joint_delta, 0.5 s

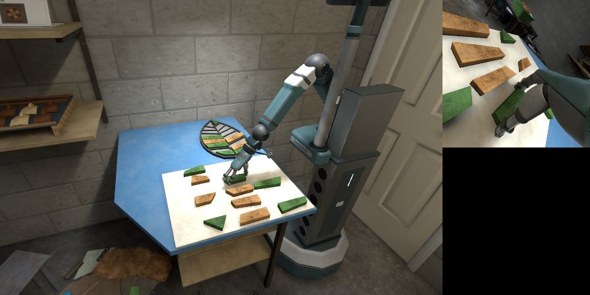R joints -99 36 107 0 -11, -39 579 35, 11 3 -99, -30 95 -1, 93, tips 16 -10 124, 22 95 127, 3 102 125. Torso joints 567. Base. Camera -756 914 711, 79 -28 -54, -32 -95 2

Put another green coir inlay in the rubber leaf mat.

R526484401708728485t499513503i499502499m501492500 B500500500
